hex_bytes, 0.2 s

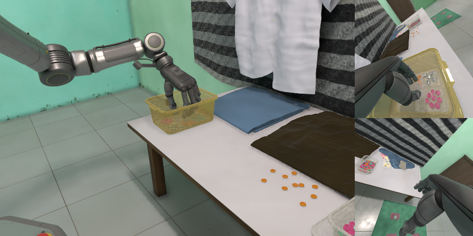R 158 113 -15, 0 100 0, 98 0 21, 114, tips 18 -13 147, 25 124 148, 5 125 149, -15 125 145, -33 123 122. L -23 413 964, 0 100 0, -76 0 65, 27, tips 18 -34 148, 25 -78 149, 5 -78 149, -15 -78 145, -32 -81 130. Camera 454, -3 41 91, 100 8 0

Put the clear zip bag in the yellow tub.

8008008008008008000008008008008008008008008008008008008008008008007F980B5F78008008009A17FF85A8008007A88008007AA8008007A38008017A3800
